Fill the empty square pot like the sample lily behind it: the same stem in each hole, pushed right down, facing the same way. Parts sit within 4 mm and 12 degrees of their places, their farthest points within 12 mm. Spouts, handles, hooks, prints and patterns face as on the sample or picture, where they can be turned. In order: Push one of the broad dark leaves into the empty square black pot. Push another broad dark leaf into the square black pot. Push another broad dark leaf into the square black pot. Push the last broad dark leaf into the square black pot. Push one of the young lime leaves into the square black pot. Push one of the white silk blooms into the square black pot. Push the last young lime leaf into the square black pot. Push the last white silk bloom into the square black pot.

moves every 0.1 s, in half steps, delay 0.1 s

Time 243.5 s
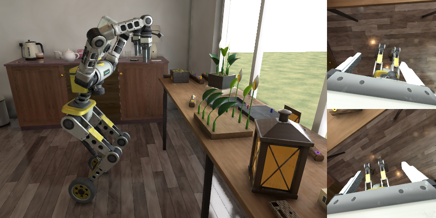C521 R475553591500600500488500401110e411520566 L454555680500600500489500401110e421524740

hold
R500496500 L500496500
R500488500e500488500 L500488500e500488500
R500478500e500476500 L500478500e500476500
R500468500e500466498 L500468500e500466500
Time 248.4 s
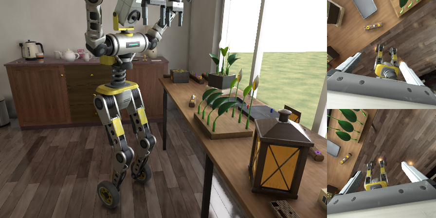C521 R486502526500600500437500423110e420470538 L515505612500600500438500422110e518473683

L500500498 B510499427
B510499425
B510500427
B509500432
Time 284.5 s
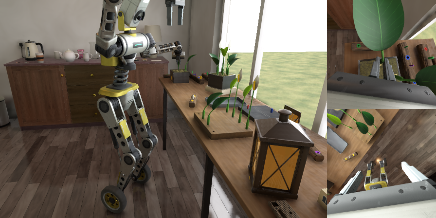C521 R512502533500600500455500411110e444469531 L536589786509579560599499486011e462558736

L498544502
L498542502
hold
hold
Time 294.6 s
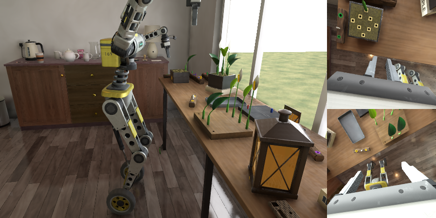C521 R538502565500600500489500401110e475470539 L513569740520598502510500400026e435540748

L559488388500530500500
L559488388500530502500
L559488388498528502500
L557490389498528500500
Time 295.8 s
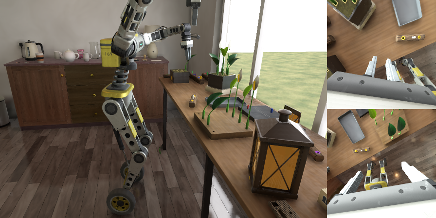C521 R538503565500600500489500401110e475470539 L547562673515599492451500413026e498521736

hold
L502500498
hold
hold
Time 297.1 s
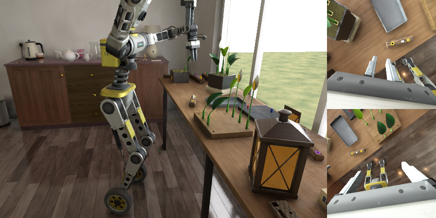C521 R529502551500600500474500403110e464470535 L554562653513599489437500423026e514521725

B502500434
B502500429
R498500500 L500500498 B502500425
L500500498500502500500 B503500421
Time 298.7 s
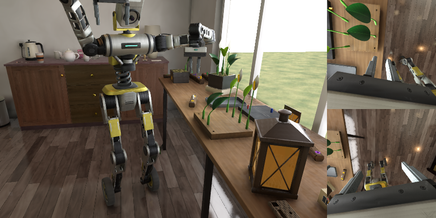C521 R444502503500600500409500458110e390470543 L539562549500599483400500500026e568521626

B501500465
B501500473
B500500481
B500500490
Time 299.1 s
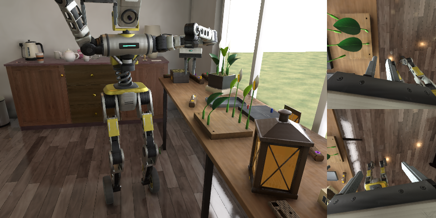C521 R433502503500600500406500467110e382470548 L532562540499599483400500510026e568521611

R502500500 L500500502500498500500 B498500498
B494500501
B488500501
B481500500
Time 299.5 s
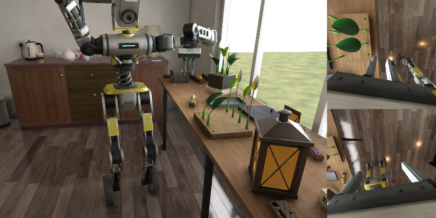C521 R432503504500600500405500468110e381470550 L531562540499599483400500510026e568521610

B475500500
B469500500
B463500500
B457500500
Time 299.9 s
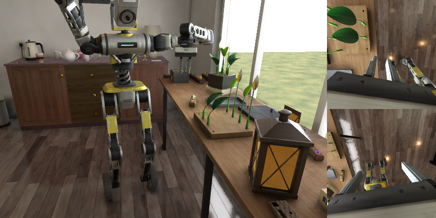C521 R428503515500600500405500468110e377470560 L527562551499599483400500510026e565521620

B453500500
B448500500
B444500500
B440500500
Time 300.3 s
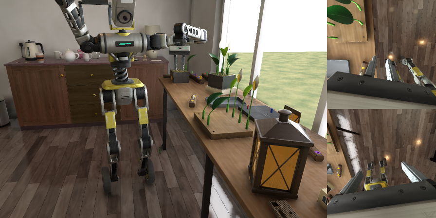C521 R421503535500600500405500468110e371470578 L520562571499599483400500510026e558521638

B436500500
B433500500
B431500500
B429500500
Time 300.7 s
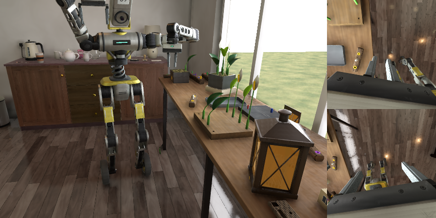C521 R411503562500600500405500468110e362470604 L510562598499599483400500510026e549521664

B427500500
B426500500
B426500500
B426500500
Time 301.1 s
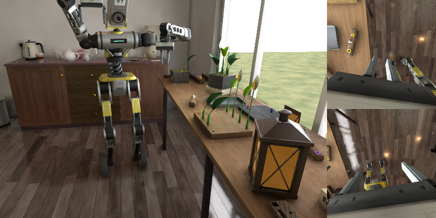C521 R401502592500600500405500468110e351470634 L500562628499599483400500510026e539521694

B427500500
B428500500
B430500500
B432500500
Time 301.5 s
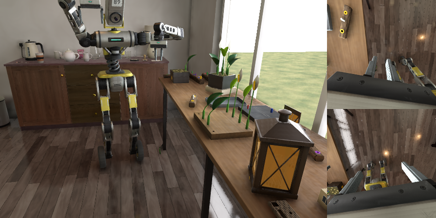C521 R390502621500600500405500468110e341470664 L490562657499599483400500510026e528521724

B435500500
B438500500
B442500500
B446500501
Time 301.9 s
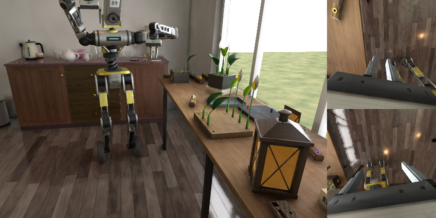C521 R381502648500600500405500468110e331470690 L480562684499599483400500510026e519521751

B450500501
B455500500
B461500500
B466500500
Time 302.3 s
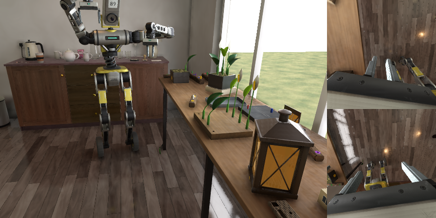C521 R374502667500600500405500468110e324470711 L473562703499599483400500510026e512521771

B472500500
B478500500
B484500500
B490500500
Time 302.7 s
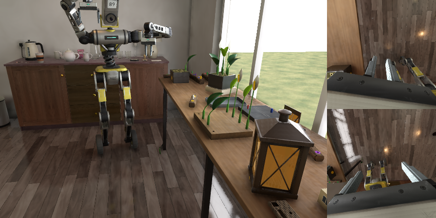C521 R371502678500600500405500467110e320470723 L470562714499599483400500510026e507521783

hold
hold
hold
hold
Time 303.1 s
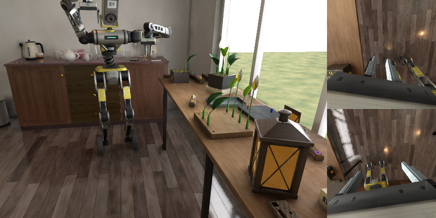C521 R370503679500600500405500467110e319470725 L469562715499599483400500510026e506521786

hold
L500510500500506500500
L497526496500514500500
L497550494502528500500
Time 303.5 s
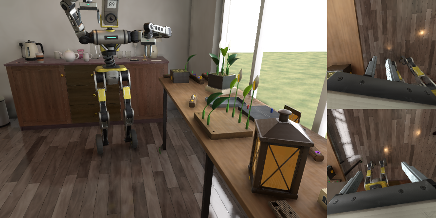C521 R370503679500600500405500467110e319470725 L469563715498599483401500513026e507521786

L495570493502540500500
L495586493502548500500
L495594491504552499500
L495596491504552497500
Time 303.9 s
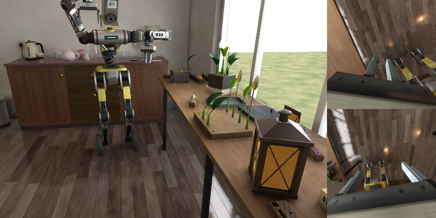C521 R370503679500600500405500467110e319470725 L468579714494599486409500542026e507526785

L493596491502554498500e495528479
L495596491500554498500e493524477
L495596491502554498500
L495596491502554498500
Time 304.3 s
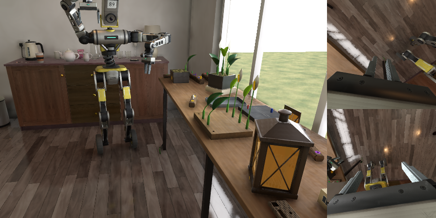C521 R370503679500600500405500467110e319470725 L467600712491599491433500574026e506533780

L495596491502554498500
L495594491500554498500
L497594490499554496500
L497596490499554496500
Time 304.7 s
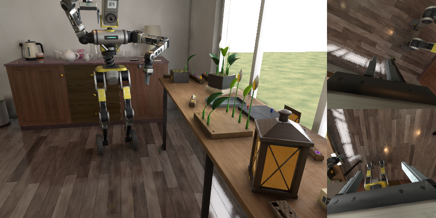C521 R370502679500600500405500467110e319470725 L466621710490599497467500594026e503541773

L497596490499554496500e472538462
L497596490499554496500
L496594488499554496500
L497594490500556498500
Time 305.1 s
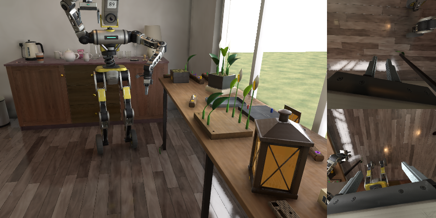C521 R370502679500600500405500467110e319470725 L465642708492600501507500600026e497550765

L497594490498556498500
L497596490497554496500
L496596488497554496500
L496592488497552496500
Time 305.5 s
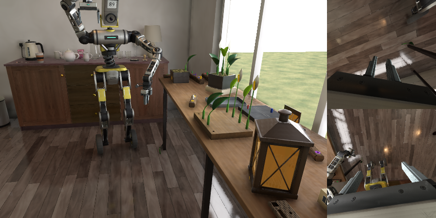C521 R370502679500600500405500467110e319470725 L464662705495600503546500589026e487562759

L497586490497550496500
L499570490498542498500
L499552492498530498500
L501532496498518498500
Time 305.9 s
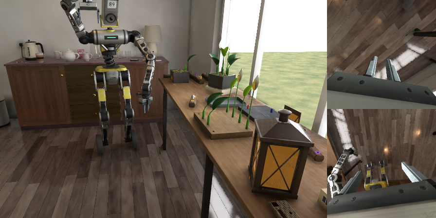C521 R370503679500600500405500467110e319470725 L463679703497600503573500569026e472575755

L500516498498510498500
L502506498
hold
hold
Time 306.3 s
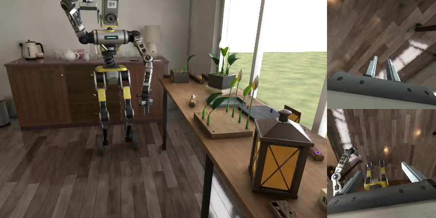C521 R370503679500600500405500467110e319470725 L463683703498600502577500564026e467578754

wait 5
L500500498
hold
hold
L500500500
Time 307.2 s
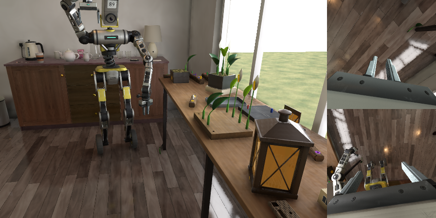C521 R370503679500600500405500467110e319470725 L463683703498600502577500564026e467578754

hold
R500502500 L500502500
R500506500e500506500 L500506500e499502496
R500512500e500514500 L500512500e499508496
R500520500e500520500 L500518500e502518498
R500526500e500526500 L500526500e500526500
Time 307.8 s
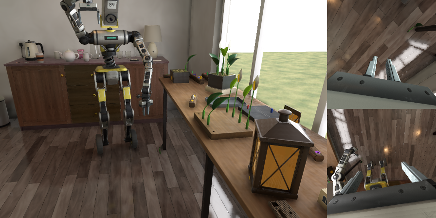C521 R370504679500600500405500467110e319471725 L464684703498600502577500564026e466579753

R500532500e502534500 L500532500e500534500
R500538500e500538500 L500538500e500538498
R500544500e498540500 L500544500e494544499
R500548500e496542499 L500548498e484548498
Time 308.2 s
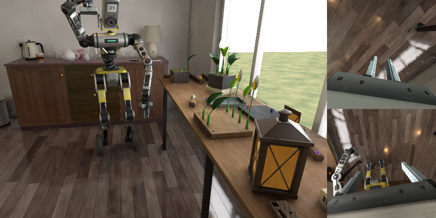C521 R370511679500600500405500467110e319478725 L463691703498600503577500564026e466586753

R500546500e498540498 L500546500e488546498
R500540500e500540500 L500540500e498540498
R500540500e500540500 L500540500e498540500
R500540500e500540500 L500542500e498542500
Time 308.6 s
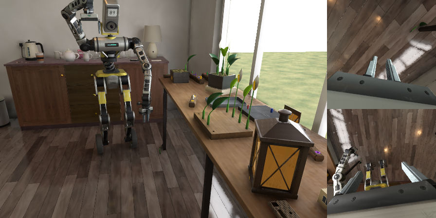C521 R370521679500600500405500467110e318486725 L463701703498600503577500564026e464595753

R500540500e500540500 L500542500e498542500
R500536500e502540502 L502538500e504538499
R500538500e502540500 L500538500e502538500
R500538500e500540500 L500538500e502538500
